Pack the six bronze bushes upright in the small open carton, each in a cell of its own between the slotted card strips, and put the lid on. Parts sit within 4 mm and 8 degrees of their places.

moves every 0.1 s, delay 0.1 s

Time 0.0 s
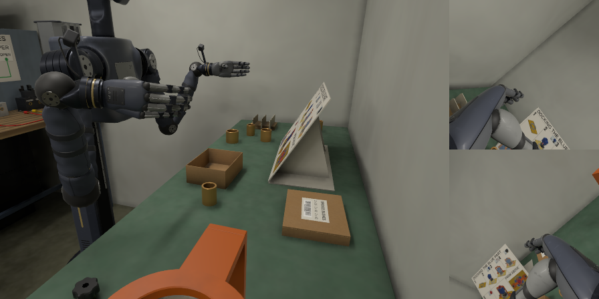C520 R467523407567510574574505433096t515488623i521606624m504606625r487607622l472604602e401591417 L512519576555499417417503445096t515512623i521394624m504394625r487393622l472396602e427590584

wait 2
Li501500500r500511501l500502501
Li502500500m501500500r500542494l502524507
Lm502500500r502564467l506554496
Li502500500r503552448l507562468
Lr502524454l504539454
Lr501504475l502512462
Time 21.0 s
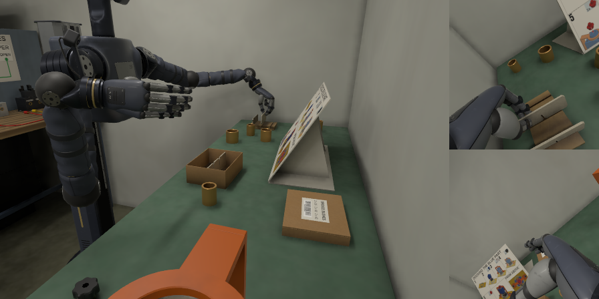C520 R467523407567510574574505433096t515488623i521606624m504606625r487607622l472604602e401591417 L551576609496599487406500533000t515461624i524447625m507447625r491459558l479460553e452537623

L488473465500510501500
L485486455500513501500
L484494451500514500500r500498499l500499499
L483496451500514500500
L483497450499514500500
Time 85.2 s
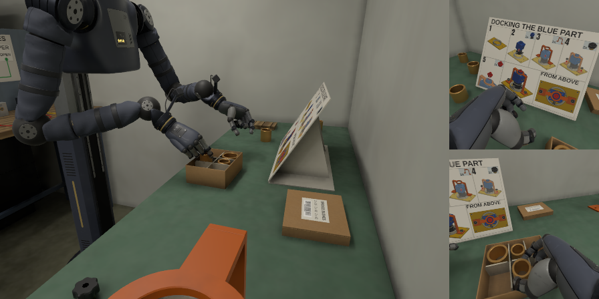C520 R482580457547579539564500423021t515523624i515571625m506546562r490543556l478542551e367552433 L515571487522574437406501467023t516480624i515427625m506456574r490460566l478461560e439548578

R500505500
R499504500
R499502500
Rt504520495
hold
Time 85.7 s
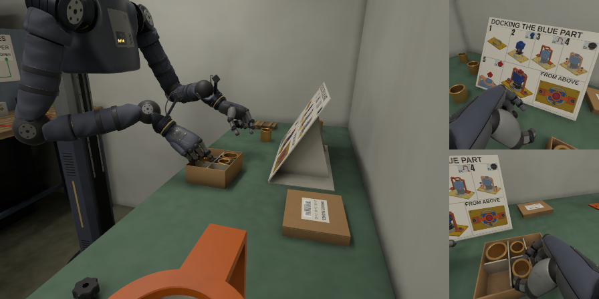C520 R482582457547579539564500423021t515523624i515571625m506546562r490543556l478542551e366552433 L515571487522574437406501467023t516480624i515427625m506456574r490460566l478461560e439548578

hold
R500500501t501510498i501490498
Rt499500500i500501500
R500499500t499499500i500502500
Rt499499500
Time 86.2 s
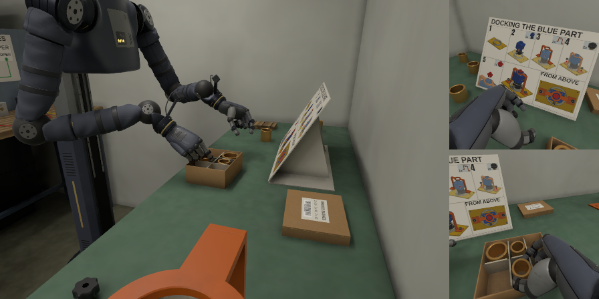C520 R482582457547579539564500423022t516522624i515573626m506546562r490543556l478542551e366552434 L515571487522574437406501467023t516480624i515427625m506456574r490460566l478461560e439548578

hold
Rt500499500m500499505r500499502l500499501
Rm500498507r500498506l501498505
R502493498m500498507e504501494 L503499508t499508500i500492500
R507479495500499500500e511501487 L509498523t499511500i500488500
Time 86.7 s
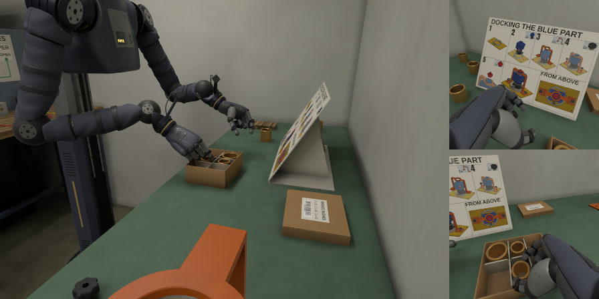C520 R482582457547579539564500423022t516521624i515573625m506544568r490541559l479540554e366552434 L515571488522574437406500467023t516480624i515427625m506456574r490460566l478461560e439548578

R518474487501496500500m500500503r500500502l500499502e522501477 L514497537501500501500
R531480477501492499500m500500503r500500502l500500502e533499463 L517497545t500506500
R539487470501489499500m500500503l500500502 L519497547
R542490468501489499500m500500503r500500502l500500502 L519499548
R543493467502489498500r500500502l500500502 L518500548501501500500e501476536
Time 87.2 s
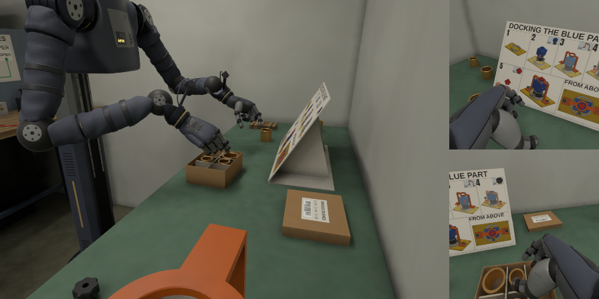C520 R497572446543578546573500432022t516521624i515573625m506543573r490541563l479540558e380551418 L524569510522575438406500467040t515491624i515415625m506456574r490460566l478461560e440541594

R542496468502489498500r500500502 L518501549e502474534
R542498467502489499500 L519503549501500500500e501475530
R543501467501489499500 L519506548
R539502469501491499500 L518507548501500501500
R531502475501493499500 L518508548
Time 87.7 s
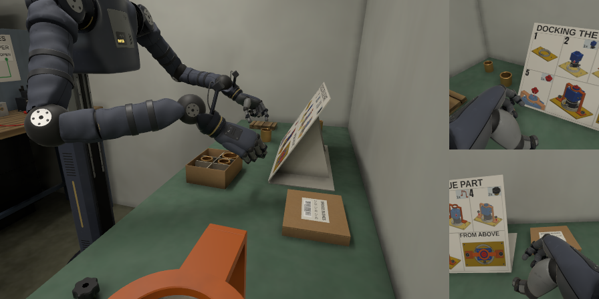C520 R520570429534575557586501449022t516521624i515573625m506543574r490541565l478539559e402541397 L534571537521576439405500468040t515491624i515415625m506456574r490460566l478461560e441528611

R520501484501495499500 L516508544
R508501493 L513506536
R501501499 L509503523
L503502510501500500500
hold
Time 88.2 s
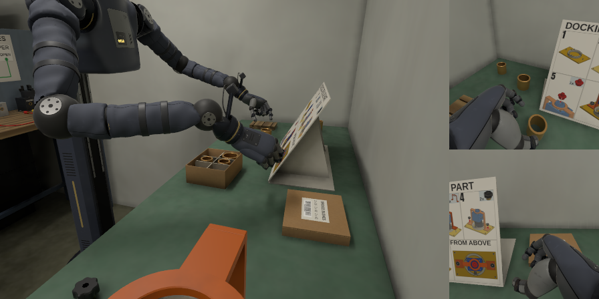C520 R527571424531574559589500454022t516521624i515573625m506543574r490541565l478539559e411535393 L541575556520577439405500468040t515491624i515415625m506456574r490460566l478461560e442518619

R500500500
hold
hold
L502509492
L504517485t500496500i500503500
L505519484t500494500i500505500r500500499l501500499
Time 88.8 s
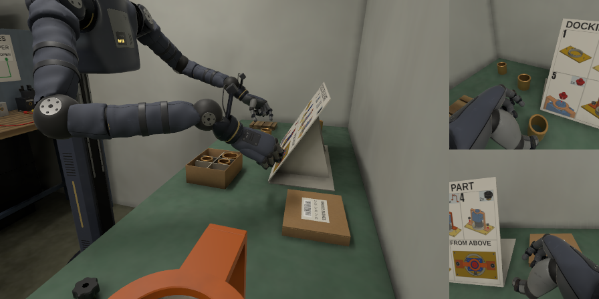C520 R527571424531574559589500454022t516521624i515573625m506543574r490541565l478539559e411535393 L541576554521577440405500468040t515491624i515415625m506456574r490460566l478461560e442520617

L505516487t500497500i500503500r501500500l501500500
L503515490t501494500i501505500r500500499l500500499
L502513492t500501500i500499500r500500501l500501500
L501508495i500499500r499500500
Ll500500501
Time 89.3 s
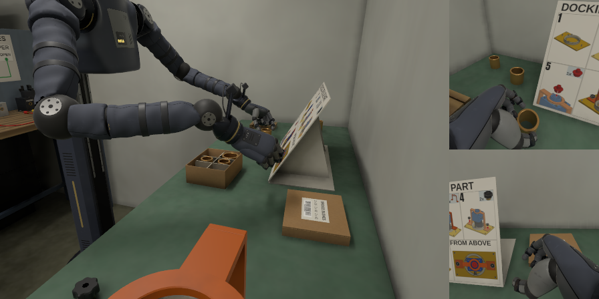C520 R527571424531574559589500454022t516521624i515573625m506543574r490541565l478539559e411535393 L543586547520577440405500468032t515486624i515420626m506456574r490460566l479461559e444528609

hold
Lt500496500i500504500
Lt500495500i500505500r501500500
Lt500495500i500505500
Lt500496500i500505500
Lt500501500i500505500
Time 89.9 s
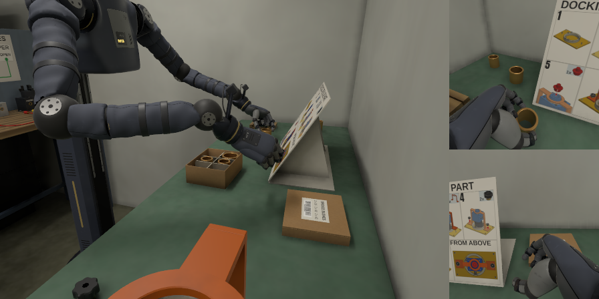C520 R527571424531574559589500454022t516521624i515573625m506543574r490541565l478539559e411535393 L544586547521577440405500468029t515484625i515424626m506456574r490460566l478461560e444528609

Lt500496499i500505499l501500499
Lt501488498i501512498m500500497r500500497l501500497
Lt502480496i502518496
Lt502479496i502519496m500500497
Lt502478496i503520495m500500497r500500497l500500497
Lm500500497
Lm500500497r500500497
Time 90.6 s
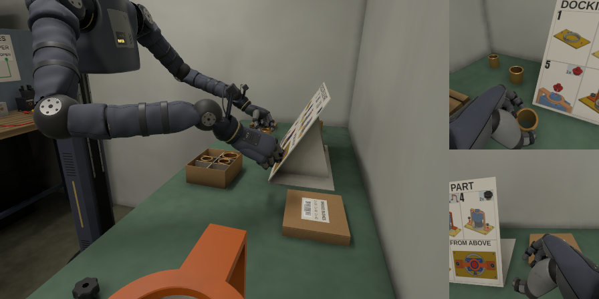C520 R527571424531574559589500454022t516521624i515573625m506543574r490541565l478539559e411535393 L543586547520577440405500468026t515482624i516426625m506456570r491460562l479461556e444528609

Lm500500497r499500497l501499498
hold
Li501520495m500500497r500499497l500499498
L500490500e502493505
L500473500m500500497r500499498l500499498
L498459495
